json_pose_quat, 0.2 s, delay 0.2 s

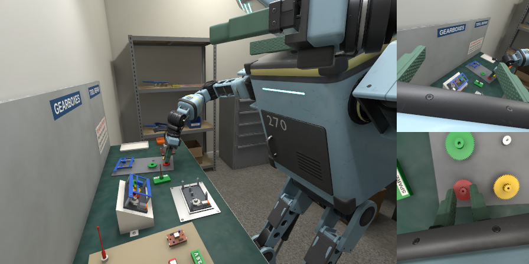R 436 -423 46, 30 0 -95, -3 -100 0, 22. L 403 201 499, 56 -83 -7, -83 -55 -6, 110. Base. Camera 560 470 460, -30 -91 -30, -95 32 -2
{"right": {"position": [0.436, -0.423, 0.046], "rotation": [0.000, 0.988, -0.014, 0.154], "gripper": 0.022}, "left": {"position": [0.403, 0.201, 0.499], "rotation": [0.304, 0.635, -0.362, 0.611], "gripper": 0.110}, "base": [0.000, 0.000, 0.000]}

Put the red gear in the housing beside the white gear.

{"right": {"position": [0.439, -0.423, 0.035], "rotation": [0.001, 0.988, -0.014, 0.155]}, "left": {"position": [0.403, 0.202, 0.499]}}
